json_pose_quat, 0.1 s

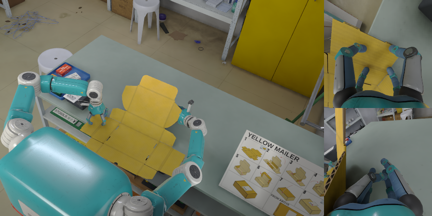R 700 -57 878, 41 86 -31, 18 -41 -89, 0, tips 0 20 110, 18 0 130, 0 25 131, -18 0 131. L 457 252 814, 1 0 -100, 26 96 0, 67, tips 0 40 123, 41 0 122, 0 -40 122, -40 0 122. Base. Camera -315 -502 2072, 61 31 -73, 53 -84 9
{"right": {"position": [0.700, -0.057, 0.878], "rotation": [0.540, -0.810, 0.040, -0.227], "gripper": 0.000, "thumb": [0.000, 0.020, 0.110], "index": [0.018, 0.000, 0.130], "middle": [0.000, 0.025, 0.131], "ring": [-0.018, 0.000, 0.131]}, "left": {"position": [0.457, 0.252, 0.814], "rotation": [0.005, 0.133, 0.991, -0.001], "gripper": 0.067, "thumb": [0.000, 0.040, 0.123], "index": [0.041, 0.000, 0.122], "middle": [0.000, -0.040, 0.122], "ring": [-0.040, 0.000, 0.122]}, "base": [0.000, 0.000, 0.000]}

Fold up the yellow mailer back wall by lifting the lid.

{"right": {"position": [0.698, -0.056, 0.884], "rotation": [0.536, -0.815, 0.028, -0.218], "thumb": [0.000, 0.020, 0.109], "middle": [0.000, 0.021, 0.130], "ring": [-0.018, 0.000, 0.130]}, "left": {"position": [0.456, 0.251, 0.797], "rotation": [0.003, 0.132, 0.991, 0.000], "gripper": 0.070, "thumb": [0.000, 0.041, 0.124], "index": [0.041, 0.000, 0.125], "middle": [0.000, -0.041, 0.124], "ring": [-0.041, 0.000, 0.123]}}
